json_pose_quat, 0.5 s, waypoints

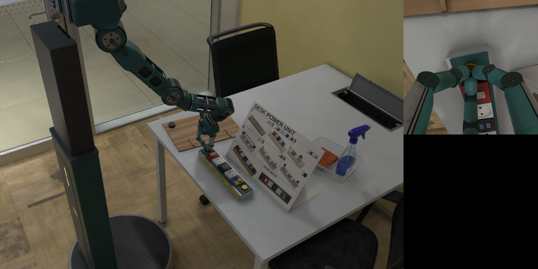R 456 -95 67, 0 0 -100, 71 -70 0, 5, tips 0 -11 152, 10 6 152, -9 5 152. Base. Camera -441 -1307 1323, 45 64 -62, 83 -56 2
{"arm": {"position": [0.456, -0.095, 0.067], "rotation": [0.002, -0.922, -0.387, 0.001], "gripper": 0.005, "thumb": [0.000, -0.011, 0.152], "index": [0.010, 0.006, 0.152], "middle": [-0.009, 0.005, 0.152]}, "base": [0.000, 0.000, 0.000]}

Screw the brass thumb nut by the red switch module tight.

{"arm": {"position": [0.455, -0.095, 0.059], "rotation": [0.001, -0.776, -0.630, 0.000], "middle": [-0.010, 0.006, 0.152]}}
